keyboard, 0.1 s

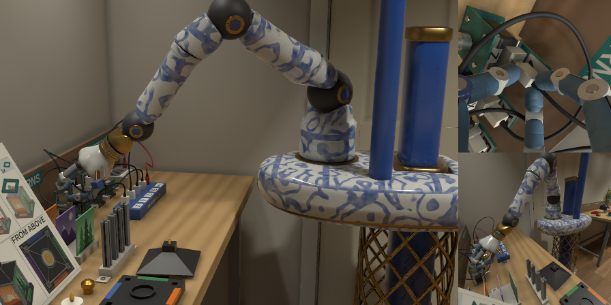R -398 415 1270, -75 65 11, -64 -76 12, 13, tips 0 -24 147, 9 4 145, -9 4 145. Base. Camera 510, 0 25 97, 100 0 0

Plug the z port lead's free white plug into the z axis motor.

> x13
